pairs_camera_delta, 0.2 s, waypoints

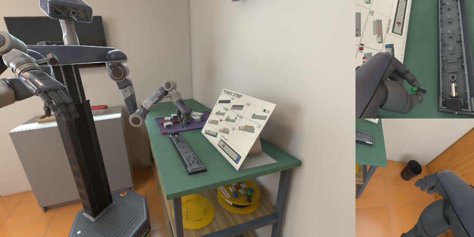R -368 -14 545, 7 94 33, 93 6 -35, 96, tips 15 -12 123, 21 106 124, 4 106 125, -13 107 122, -28 104 102. L 32 31 1021, 3 91 42, -71 -27 65, 0, tips 15 -38 124, 16 -57 125, 7 -45 63, -10 -43 56, -22 -42 51. Base. Camera 454, -6 -94 -33

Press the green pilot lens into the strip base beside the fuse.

R: position x=+0 y=+0 z=+0 thumb thumb_x=+0 thumb_y=+0 thumb_z=+0 | L: position x=-21 y=+23 z=-26 rotation rx=-0.5 ry=-0.1 rz=+1.4 thumb thumb_x=+1 thumb_y=-8 thumb_z=-3 index index_x=+1 index_y=+9 index_z=-3 middle middle_x=+0 middle_y=+0 middle_z=+0 ring ring_x=+0 ring_y=+1 ring_z=+0 little little_x=+1 little_y=+0 little_z=+0 | base forward=+0 left=+0 turn_left=+0.0
